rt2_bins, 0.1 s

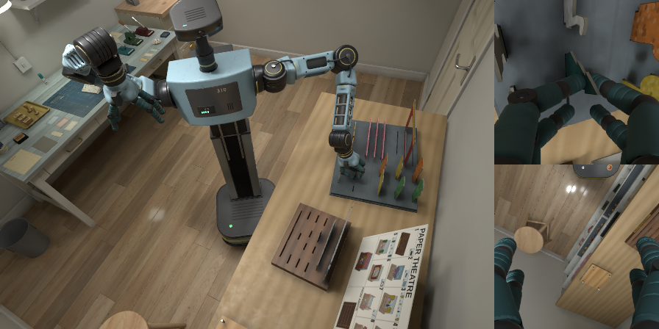R 367 -184 630, 0 0 -100, 0 100 0, 112, tips 19 -66 131, 19 66 131, -19 66 131, -19 -66 131. L 292 539 74, 16 36 -92, 37 85 39, 0, tips 19 17 131, 19 0 127, -19 -10 131, -19 22 131. Base. Camera 998 146 1162, -61 -5 -79, 8 99 -13

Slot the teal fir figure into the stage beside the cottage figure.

0 128 128 128 128 128 128 0 128 128 128 128 128 128 128 128 128 128 128 128 128 128 132 128 128 128 254 128 128 128 128 128 128 128 128 128 128 128 128 128 128 128
